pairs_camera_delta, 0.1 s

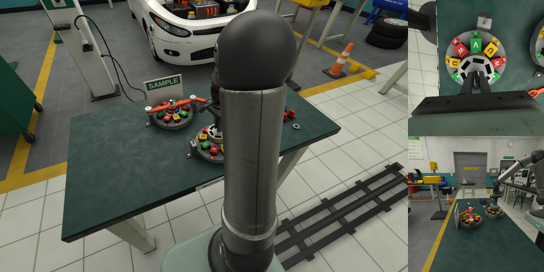R 62 -37 750, 0 65 76, -62 -59 51, 15. Camera 671, 0 -66 -76

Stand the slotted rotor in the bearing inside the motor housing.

position x=+0 y=-1 z=-2 rotation rx=+0.0 ry=+0.1 rz=+0.1 grip=-14
